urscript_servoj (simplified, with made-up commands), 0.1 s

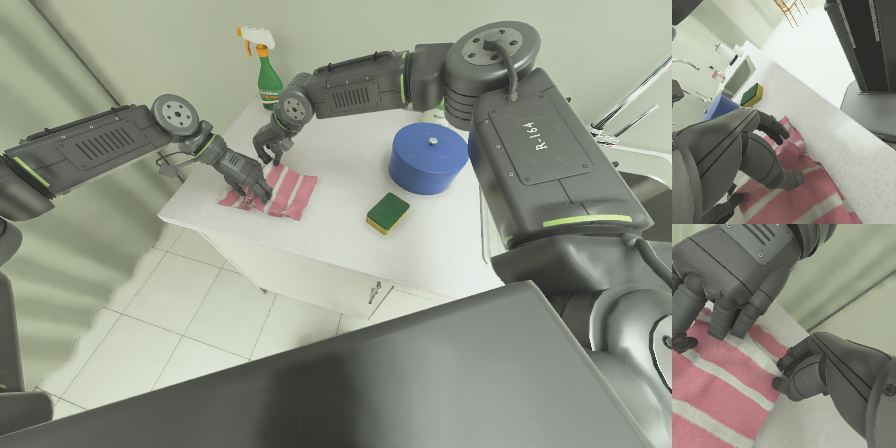R joints 100 19 -115 80 104 -33 -1, 589 23 969, 1 0 -100, 53 85 1, 0, tips 13 33 103, 20 46 105, 5 45 104, -9 36 47, -19 35 43. L joints 88 35 -97 85 125 -70 -83, 498 83 963, 6 -4 -100, 53 85 0, 46, tips 13 -10 105, 20 -69 106, 6 -68 105, -8 -34 55, -18 -33 50. Torso joints 736. Camera 121 -17 1391, 50 -14 -86, -26 -97 0
right: servoj([1.7421, 0.3268, -1.9989, 1.3958, 1.8068, -0.5811, -0.0169])
right: rq_move(255)
right: set_thumb([0.013, 0.033, 0.103])
right: set_index([0.020, 0.046, 0.105])
right: set_middle([0.005, 0.045, 0.104])
right: set_ring([-0.009, 0.036, 0.047])
right: set_little([-0.019, 0.035, 0.043])
left: servoj([1.5342, 0.6191, -1.6883, 1.4818, 2.1845, -1.2197, -1.4518])
left: rq_move(108)
left: set_thumb([0.013, -0.010, 0.105])
left: set_index([0.020, -0.069, 0.106])
left: set_middle([0.006, -0.068, 0.105])
left: set_ring([-0.008, -0.034, 0.055])
left: set_little([-0.018, -0.033, 0.050])
set_torso([0.736])

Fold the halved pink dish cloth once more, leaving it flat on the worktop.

right: servoj([1.7426, 0.3272, -1.9991, 1.3970, 1.8065, -0.5807, -0.0162])
right: set_thumb([0.014, 0.047, 0.097])
right: set_index([0.018, 0.038, 0.102])
right: set_middle([0.005, 0.038, 0.101])
right: set_little([-0.018, 0.035, 0.043])
left: servoj([1.5361, 0.5612, -1.6946, 1.3989, 2.2054, -1.2818, -1.4343])
left: rq_move(107)
left: set_thumb([0.012, -0.010, 0.105])
left: set_index([0.020, -0.069, 0.105])
left: set_middle([0.005, -0.068, 0.105])
